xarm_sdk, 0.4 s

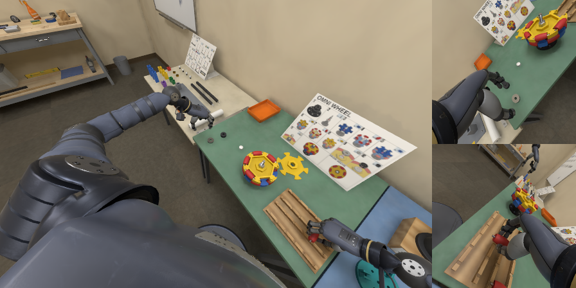R 316 -269 897, 2 11 -99, 33 94 11, 19, tips 15 30 124, 23 63 125, 7 64 125, -10 40 60, -21 40 54. L 518 329 978, 0 -1 -100, -68 73 -1, 61, tips 15 -9 125, 24 -85 126, 6 -85 126, -10 -40 66, -21 -39 59. Base. Camera 115 35 1520, 51 28 -81, 47 -88 0
right.set_servo_cartesian([316.2, -268.8, 897.0, 173.9, -1.0, 160.4])
right.set_gripper_position(168)
right.move_thumb(15.2, 29.6, 123.9)
right.move_index(23.3, 63.4, 125.2)
right.move_middle(6.7, 63.8, 125.1)
right.move_ring(-10.0, 39.9, 59.6)
right.move_little(-21.3, 39.8, 53.8)
left.set_servo_cartesian([518.2, 329.4, 977.7, -179.6, -0.3, -137.2])
left.set_gripper_position(538)
left.move_thumb(15.4, -8.9, 124.6)
left.move_index(23.7, -84.5, 125.6)
left.move_middle(6.1, -84.7, 125.7)
left.move_ring(-9.8, -40.1, 65.6)
left.move_little(-21.1, -39.2, 59.3)
base.move(0.0, 0.0, 0.0)

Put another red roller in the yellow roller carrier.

right.set_servo_cartesian([379.9, -201.0, 927.5, 166.6, -1.5, 168.7])
right.set_gripper_position(35)
right.move_thumb(16.1, 41.9, 120.3)
right.move_index(22.4, 56.8, 123.3)
right.move_middle(6.3, 57.0, 122.4)
right.move_ring(-10.0, 41.5, 56.1)
right.move_little(-21.6, 41.6, 50.6)
left.set_servo_cartesian([518.1, 329.3, 977.8, -179.6, -0.4, -137.2])
left.set_gripper_position(540)
left.move_thumb(15.3, -9.2, 124.6)
left.move_index(23.6, -84.7, 125.6)
left.move_middle(6.1, -84.8, 125.7)
left.move_ring(-9.8, -40.0, 65.6)
left.move_little(-20.9, -39.9, 58.5)
